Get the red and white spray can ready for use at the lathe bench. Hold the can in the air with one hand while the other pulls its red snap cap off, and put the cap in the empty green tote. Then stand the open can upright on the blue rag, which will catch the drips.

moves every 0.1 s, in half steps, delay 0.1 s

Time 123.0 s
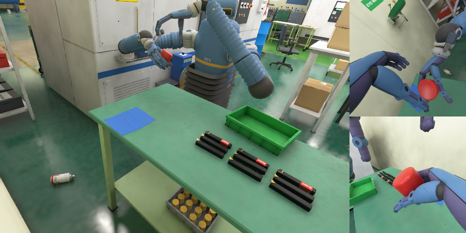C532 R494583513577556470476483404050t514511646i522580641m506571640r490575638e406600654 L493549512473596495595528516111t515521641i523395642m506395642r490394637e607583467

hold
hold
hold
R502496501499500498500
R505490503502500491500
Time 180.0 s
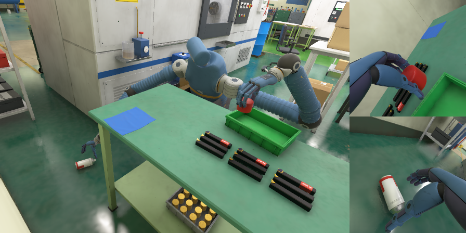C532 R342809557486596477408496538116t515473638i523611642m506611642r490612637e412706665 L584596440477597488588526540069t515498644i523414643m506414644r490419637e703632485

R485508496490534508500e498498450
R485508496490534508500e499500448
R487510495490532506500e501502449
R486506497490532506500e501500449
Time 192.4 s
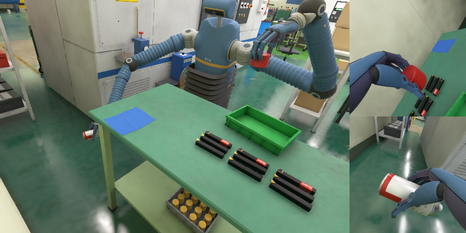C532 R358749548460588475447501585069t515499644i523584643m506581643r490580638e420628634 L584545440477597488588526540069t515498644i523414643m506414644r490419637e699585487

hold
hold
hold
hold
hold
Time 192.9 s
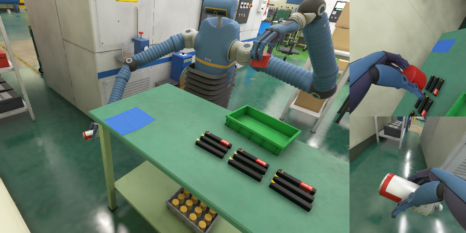C532 R358749548460588475447501585069t515499644i523584643m506581643r490580638e420628634 L584545440477597488588526540069t515498644i523414643m506414644r490419637e699585487

hold
E490493
E465477
E432455
E403436
E390427
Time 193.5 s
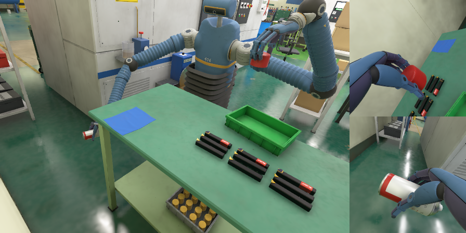C532 R358749548460588475447501585069t515499644i523584643m506581643r490580638e420628634 L584545440477597488588526540069t515498644i523414643m506414644r490419637e698585487

E396431
E421448
hold
hold
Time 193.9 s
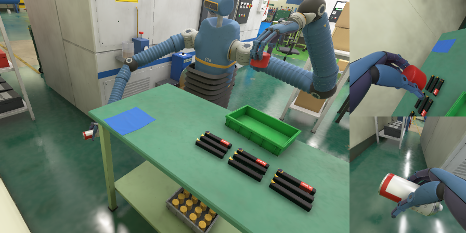C532 R358749548460588475447501585069t515499644i523584643m506581643r490580638e420628634 L584545440477597488588526540069t515498644i523414643m506414644r490419637e698585487

hold
hold
hold
hold
hold
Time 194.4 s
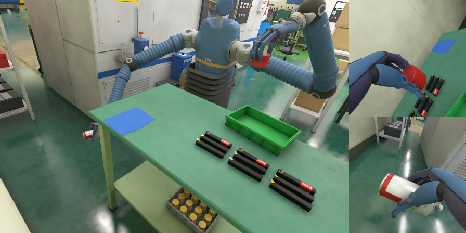C532 R358749548460588475447501585069t515499644i523584643m506581643r490580638e420628634 L584545440477597488588526540069t515498644i523414643m506414644r490419637e698585487

E505502
E525510
E557523
E590537
Rt501527503i498478496m500488497r500497500 E614547
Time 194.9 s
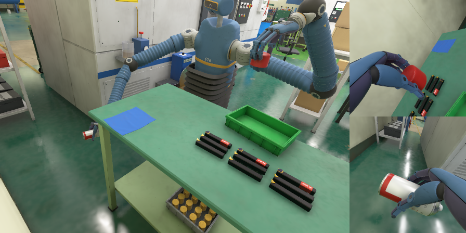C532 R358749548460588475447501585069t515499644i523584643m506581643r490580638e420628634 L584545440477597488588526540069t515498644i523414643m506414644r490419637e698585487

E623551
E614547
E590537
E554522
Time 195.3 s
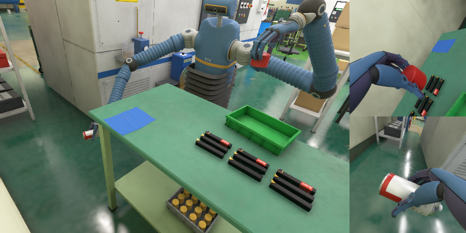C532 R358749548460588475447501585068t514500645i522584643m506581643r489580639e420628634 L584545440477597488588526540069t515498644i523414643m506414644r490419637e698585487

hold
hold
hold
hold
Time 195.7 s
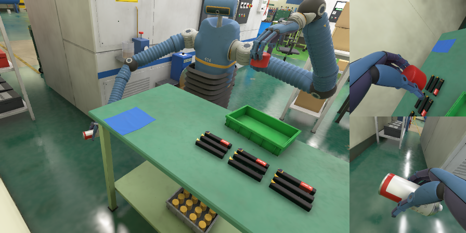C532 R358749548460588475447501585067t514500645i522584643m506581643r489580639e420628634 L584545440477597488588526540069t515498644i523414643m506414644r490419637e698585487

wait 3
Le506488504
Le519476511
Le522472514
Le516478510
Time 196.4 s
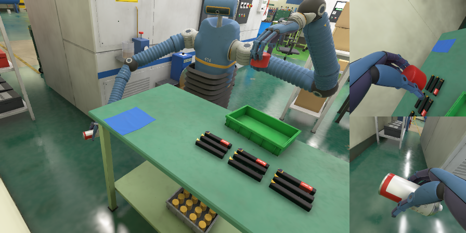C532 R358749548460588475447501585067t514500645i522584643m506581643r489580639e420628634 L584545440477597488588526540069t515498644i523414643m506414644r490419637e701582488

Le513478509
Le511478508
Le513482509
Le511480508
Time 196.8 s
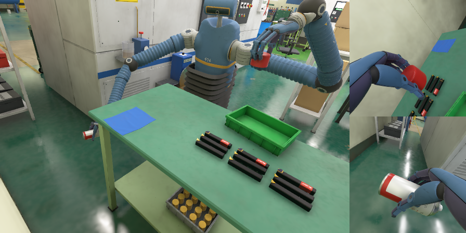C532 R358749548460588475447501585067t514500645i522584643m506581643r489580639e420628634 L584545440477597488588526540069t515498644i523414643m506414644r490419637e705577490

Le510482506
Le506486504
Le506490504
Le505488502
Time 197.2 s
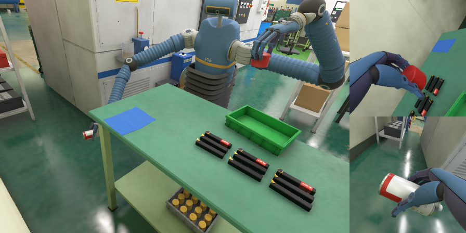C532 R358749548460588475447501585067t514500645i522584643m506581643r489580639e420628634 L585545440477597488588526540069t515498644i523414643m506414644r490419637e707573493

Le505488502
Le502486504
Re504506494 Le504488503
hold
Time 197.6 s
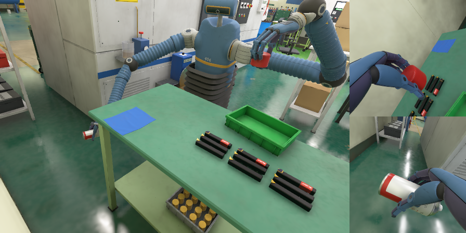C532 R358749548460588475447501585067t514500645i522584643m506581643r489580639e420628634 L584545440477597488588526540069t515498644i523414643m506414644r490419637e709570494

hold
hold
hold
R501492502
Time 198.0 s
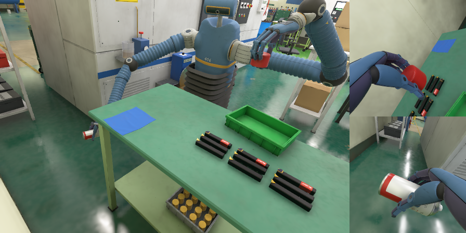C532 R358749548460588475447501585067t514500645i522584643m506581643r489580639e420628634 L584545440477597488588526540069t515498644i523414643m506414644r490419637e710569495

R504472500
R507446497
R513422494
R515408495503498501500
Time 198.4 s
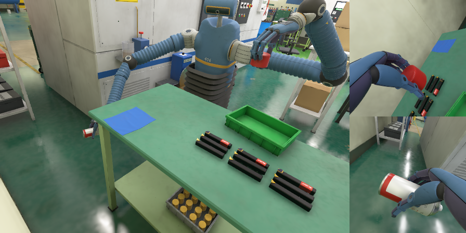C532 R360739547460588475447501585067t514500645i522584643m506581643r489580639e416622637 L584545440477597488588526540069t515498644i523414643m506414644r490419637e710569495

R516402492511490504500
R516398492518482505500
R517396490521476507500
R518398491525474510500
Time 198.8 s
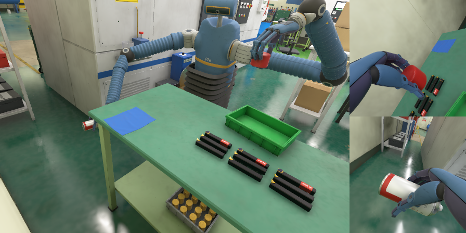C532 R363721545459589479440491579067t514500645i522584643m506581643r489580639e412612640 L584545440477597488588526540069t515498644i523414643m506414644r490419637e710569495

R518398491525474510500
R516398492525474510500
R516398492525474510500
R518400491525474510500
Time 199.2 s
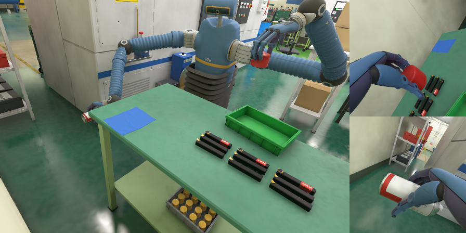C532 R367699544456589487427473563067t514500645i522584643m506581643r489580639e408598642 L584545440477597488588526540069t515498644i523414643m506414644r490419637e710569495

R518398491525474510500
R520398490525474510500
R518400491525474510500e497430495
R516400492525474510500 Le496498500
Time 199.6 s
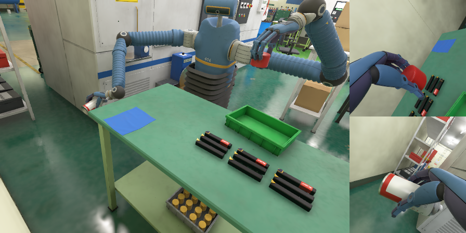C532 R370678542451587494419457540067t514500645i522584643m506581643r489580639e406584643 L584545440477597488588526540069t515498644i523414643m506414644r490419637e710569495

R518398491525472510500
R519398493525474510500
R519400493525474510500
R518400491525474510500 L497496504
